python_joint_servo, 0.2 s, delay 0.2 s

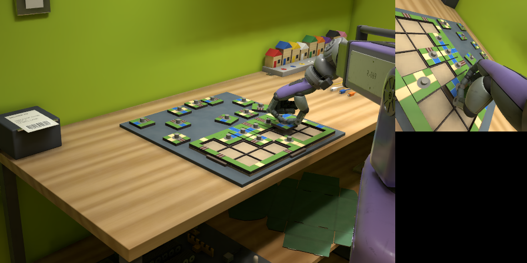R joints 70 82 69 37 -70 -78, 350 -498 33, 1 0 -100, 100 -3 1, 0, tips 18 36 104, 19 59 104, 7 34 79, -8 30 71, -18 31 64. Torso joints 664. Camera 172 699 517, 30 -87 -40, -94 -35 4
arm.servo_j([1.218, 1.423, 0.069, 0.643, -1.225, -1.356])
arm.gripper.move(0.000)
arm.move_thumb(0.018, 0.036, 0.104)
arm.move_index(0.019, 0.059, 0.104)
arm.move_middle(0.007, 0.034, 0.079)
arm.move_ring(-0.008, 0.030, 0.071)
arm.move_little(-0.018, 0.031, 0.064)
torso.move(0.664)

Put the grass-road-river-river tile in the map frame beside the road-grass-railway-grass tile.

arm.servo_j([1.216, 1.421, 0.071, 0.637, -1.224, -1.353])
arm.move_thumb(0.018, 0.037, 0.103)
arm.move_index(0.019, 0.057, 0.102)
arm.move_ring(-0.009, 0.029, 0.070)
arm.move_little(-0.017, 0.031, 0.065)
